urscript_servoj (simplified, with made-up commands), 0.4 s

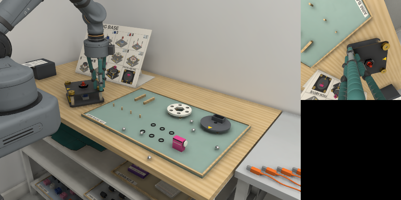R joints -80 75 44 90 -14 53 78, 501 195 877, 0 0 -100, -100 -6 0, 24. Torso joints 754. Camera -171 -648 1319, 69 58 -43, 64 -77 1
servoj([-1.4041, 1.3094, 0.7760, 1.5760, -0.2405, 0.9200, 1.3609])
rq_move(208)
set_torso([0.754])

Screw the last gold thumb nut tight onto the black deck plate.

servoj([-1.4693, 1.3794, 0.8031, 1.5150, -0.2529, 0.9585, 2.2349])
rq_move(216)
set_torso([0.753])
